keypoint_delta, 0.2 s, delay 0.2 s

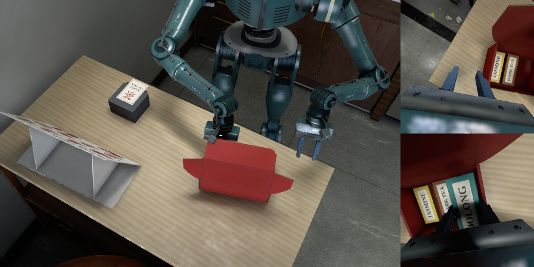R 77 1199 752, -7 97 -23, -97 -1 23, 55. L 365 1154 722, -10 90 -42, -98 -2 21, 40. Base. Camera 1314, 1 82 57, 100 -1 0

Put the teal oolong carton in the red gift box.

R509503494496500499505500496 L500500500 B500500500
